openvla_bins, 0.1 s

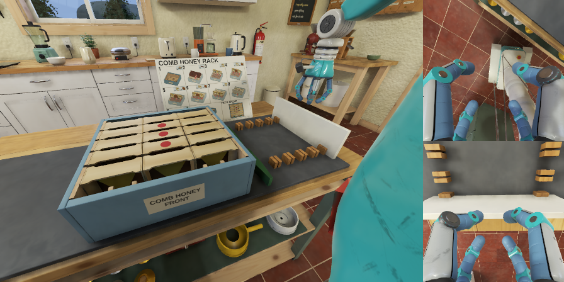R 351 -152 567, 0 83 56, 45 -50 74, 40, tips 0 -27 123, 26 0 123, 0 27 123, -26 0 123. L -355 147 44, 1 83 56, -11 -56 82, 68, tips 0 41 123, 41 0 123, 0 -41 123, -41 0 123. Base. Head -46 34. Camera 358, 0 -83 -56

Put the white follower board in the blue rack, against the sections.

128 129 128 128 128 128 81 128 128 128 128 128 128 128 128 128 128 128 128 128 128 128 128 128 128 138 128 128 128 128 128 128 128 128 128 128 128 128 128 128 128 128 128
